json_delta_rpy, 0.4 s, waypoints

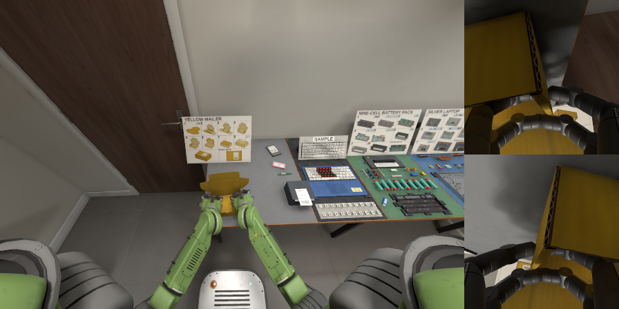R 496 -48 41, 72 7 -69, -27 94 -18, 4, tips 16 -12 132, 18 8 130, -18 5 131, -18 -5 130. L 478 104 40, 71 10 -69, 4 98 18, 3, tips 18 12 131, 18 -7 131, -18 -5 130, -18 6 129. Base. Camera 110 -1 813, 66 -1 -75, -1 -100 0

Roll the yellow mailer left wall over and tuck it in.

{"right": {"position": {"x": -0.5, "y": -0.8, "z": -0.7}, "rotation": {"roll": -0.1, "pitch": 0.1, "yaw": 0.0}, "grip": 0.09, "thumb": {"thumb_x": 0.5, "thumb_y": -4.4, "thumb_z": -0.3}, "index": {"index_x": 0.0, "index_y": 4.7, "index_z": 0.1}, "middle": {"middle_x": 0.0, "middle_y": 3.7, "middle_z": 0.0}, "ring": {"ring_x": 0.0, "ring_y": -4.8, "ring_z": -0.1}}, "left": {"position": {"x": -0.5, "y": 1.1, "z": -1.6}, "rotation": {"roll": 0.1, "pitch": -0.1, "yaw": -0.1}, "grip": 0.09, "thumb": {"thumb_x": 0.0, "thumb_y": 5.7, "thumb_z": -0.6}, "index": {"index_x": 0.0, "index_y": -4.3, "index_z": -0.6}, "middle": {"middle_x": 0.0, "middle_y": -5.1, "middle_z": 0.0}, "ring": {"ring_x": 0.0, "ring_y": 5.8, "ring_z": -0.1}}, "base": {"forward": -0.1, "left": 0.1, "turn_left": 0.0}}
